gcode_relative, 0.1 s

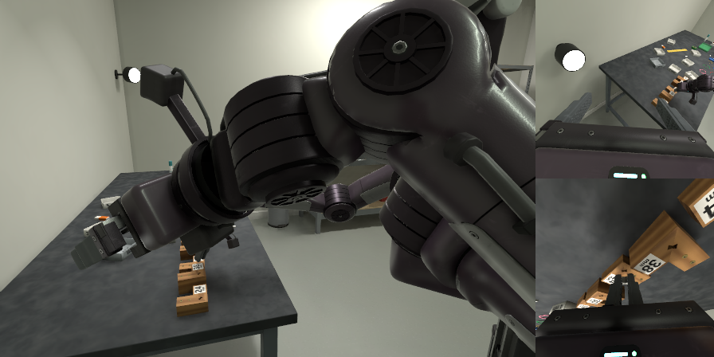R 678 11 903, 47 -3 -88, 4 100 -1, 9. L 344 418 1229, 86 -5 -51, -1 -100 9, 110. Base. Camera 74 595 1359, 51 -83 -25, -85 -52 0

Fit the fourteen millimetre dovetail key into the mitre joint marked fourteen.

T1 G91 G1 X0.7 Y-0.6 Z-3.0 A0.0 B0.0 C0.0 S0.0
